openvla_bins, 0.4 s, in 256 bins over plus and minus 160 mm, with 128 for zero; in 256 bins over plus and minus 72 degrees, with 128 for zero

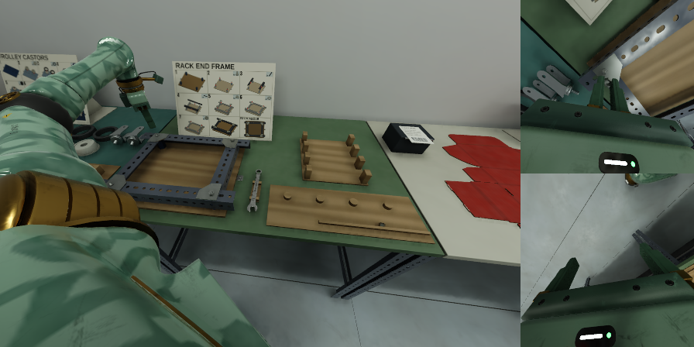R 487 329 15, 1 70 71, -74 -48 47, 110. L -403 -185 641, 1 70 72, 53 60 -59, 12. Base. Head 42 46. Camera 448, 0 -70 -72

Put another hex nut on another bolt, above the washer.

128 128 128 128 128 128 255 126 130 131 128 127 127 21 128 128 128 128 128
